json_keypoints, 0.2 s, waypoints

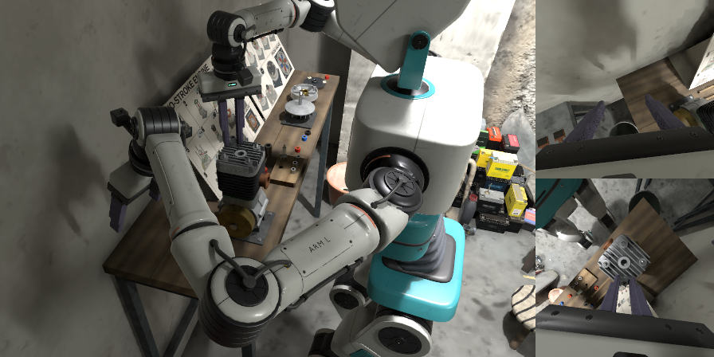R 426 50 252, 0 0 -100, 76 65 1, 21. L 508 318 230, 42 -7 -91, -18 -98 0, 93. Base. Camera 34 773 824, 29 -70 -65, -92 -39 0
{"right": {"points": [425.2, 49.9, 371.7, 410.3, 37.0, 251.6, 441.4, 63.7, 251.8]}, "left": {"points": [458.6, 326.5, 338.7, 498.5, 262.1, 229.9, 518.3, 373.1, 230.0]}, "base": [0.0, 0.0, 0.000]}

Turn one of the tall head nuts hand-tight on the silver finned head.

{"right": {"points": [425.2, 50.1, 371.1, 425.9, 29.8, 251.0, 425.9, 70.8, 251.1]}, "left": {"points": [456.8, 325.7, 338.5, 498.3, 261.6, 230.2, 517.0, 372.8, 230.2]}, "base": [0.0, 0.0, -0.001]}
